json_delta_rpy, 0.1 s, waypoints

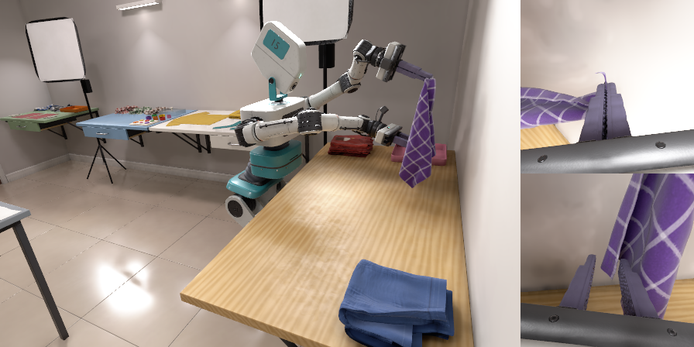R 706 -22 955, 96 -16 -25, -16 -99 -1, 34. L 690 -32 1210, 91 -17 -37, 35 -15 93, 2. Base. Camera 862 -1292 1369, -54 75 -38, 83 56 -8

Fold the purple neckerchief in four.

{"right": {"position": {"x": -0.1, "y": -1.1, "z": 1.6}, "rotation": {"roll": -0.3, "pitch": -0.3, "yaw": 0.0}, "grip": 0.16}, "left": {"position": {"x": -0.7, "y": -0.5, "z": 0.1}, "rotation": {"roll": -0.1, "pitch": -0.2, "yaw": -0.6}}, "base": {"forward": 0.0, "left": 0.1, "turn_left": 0.0}}
